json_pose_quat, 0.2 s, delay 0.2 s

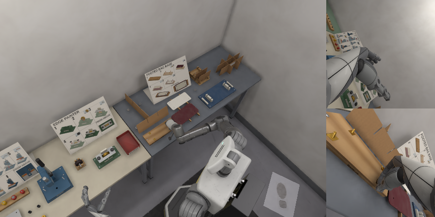R 554 -293 31, -1 -32 -95, 97 -22 6, 0, tips 19 47 122, 19 57 124, 7 47 73, -11 45 64. L 508 452 488, 57 -81 17, -82 -57 2, 104, tips 9 10 133, 25 -112 135, 7 -113 135, -11 -113 131. Base. Camera 96 518 1735, 31 -45 -84, -79 -62 4
{"right": {"position": [0.554, -0.293, 0.031], "rotation": [0.123, 0.774, 0.612, -0.105], "gripper": 0.000, "thumb": [0.019, 0.047, 0.122], "index": [0.019, 0.057, 0.124], "middle": [0.007, 0.047, 0.073], "ring": [-0.011, 0.045, 0.064]}, "left": {"position": [0.508, 0.452, 0.488], "rotation": [0.361, 0.573, -0.290, 0.676], "gripper": 0.104, "thumb": [0.009, 0.010, 0.133], "index": [0.025, -0.112, 0.135], "middle": [0.007, -0.113, 0.135], "ring": [-0.011, -0.113, 0.131]}, "base": [0.000, 0.000, 0.000]}

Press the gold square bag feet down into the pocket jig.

{"right": {"position": [0.555, -0.292, 0.030], "rotation": [0.069, 0.783, 0.616, -0.041], "thumb": [0.019, 0.050, 0.121], "index": [0.021, 0.052, 0.122], "middle": [0.007, 0.048, 0.074], "ring": [-0.011, 0.044, 0.066]}, "left": {"rotation": [0.361, 0.573, -0.291, 0.676]}}
